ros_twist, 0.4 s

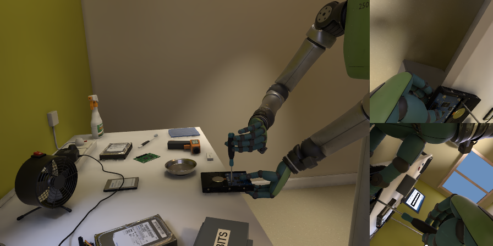R 576 -3 140, 99 14 -9, -14 99 1, 13, tips 14 30 126, 21 58 124, 4 58 124, -12 66 122, -27 70 109. L 527 -25 4, 84 -54 -6, -5 -18 98, 11, tips 16 -30 126, 22 -57 124, 4 -55 121, -12 -53 119, -28 -62 109. Camera 878 607 373, -25 -94 -24, -96 27 -4

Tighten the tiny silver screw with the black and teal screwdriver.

right_twist: {linear: {x: -0.002, y: -0.005, z: -0.001}, angular: {x: 0.01, y: 0.02, z: 0.92}}
right_gripper: {position: 0.000}
right_thumb: {thumb_x: 0.000, thumb_y: 0.000, thumb_z: 0.000}
right_index: {index_x: 0.000, index_y: 0.000, index_z: 0.000}
right_middle: {middle_x: 0.000, middle_y: 0.000, middle_z: 0.000}
right_ring: {ring_x: 0.000, ring_y: 0.000, ring_z: 0.000}
right_little: {little_x: 0.000, little_y: 0.000, little_z: 0.000}
left_twist: {linear: {x: 0.000, y: 0.000, z: 0.000}, angular: {x: 0.00, y: 0.00, z: 0.00}}
left_gripper: {position: 0.000}
left_thumb: {thumb_x: 0.000, thumb_y: 0.000, thumb_z: 0.000}
left_index: {index_x: 0.000, index_y: 0.000, index_z: 0.000}
left_middle: {middle_x: 0.000, middle_y: 0.000, middle_z: 0.000}
left_ring: {ring_x: 0.000, ring_y: 0.004, ring_z: 0.002}
left_little: {little_x: 0.000, little_y: 0.000, little_z: 0.000}
